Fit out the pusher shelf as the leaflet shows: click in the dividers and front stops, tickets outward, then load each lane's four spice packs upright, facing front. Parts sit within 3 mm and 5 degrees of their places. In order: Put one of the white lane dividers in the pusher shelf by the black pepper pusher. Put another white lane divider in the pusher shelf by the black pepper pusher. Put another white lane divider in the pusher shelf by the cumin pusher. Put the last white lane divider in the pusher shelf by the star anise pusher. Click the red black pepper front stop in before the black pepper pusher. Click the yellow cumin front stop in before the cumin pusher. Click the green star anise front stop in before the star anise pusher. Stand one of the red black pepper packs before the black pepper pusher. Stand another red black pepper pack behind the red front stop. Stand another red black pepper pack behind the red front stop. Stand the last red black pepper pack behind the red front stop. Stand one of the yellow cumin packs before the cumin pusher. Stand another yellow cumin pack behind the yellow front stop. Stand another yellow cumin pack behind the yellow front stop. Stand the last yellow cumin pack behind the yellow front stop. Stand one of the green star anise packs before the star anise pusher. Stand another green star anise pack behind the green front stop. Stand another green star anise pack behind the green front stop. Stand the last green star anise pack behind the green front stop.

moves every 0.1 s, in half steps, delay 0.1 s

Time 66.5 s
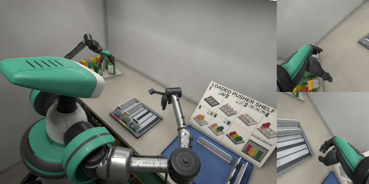C536 R549655429500600505519495598015t515532624i523562626m506563625r490540566l479539560e544622319 L451632509500600500425500434096t515512623i521394624m504394625r487393622l472396602e368637477

R559508456500538500500e492494463
R558508454497538500500
R558506454497538500500
R557506453497538500500
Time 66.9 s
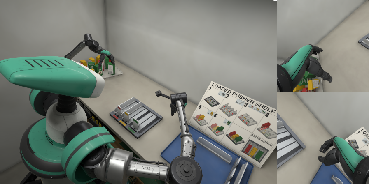C536 R562656419501600504546496589015t515532624i523562626m506563625r490540566l479539560e542621311 L451632509500600501425500434096t515512623i521394624m504394625r487393622l472396602e368637477

R557506453499538498500
R557506450499538498500
R557508450498538501500
R554506449498538501500
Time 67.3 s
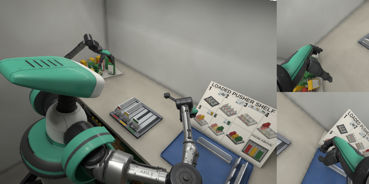C536 R575658408502600503570496572015t515532624i523562626m506563625r490540566l479539560e541622306 L451632509500600500425500434096t515512623i521394624m504394625r487393622l472396602e368637477

R554506449497538500500
R553506448499538498500
R553508448500538500500e495494486
R552506446498538501500
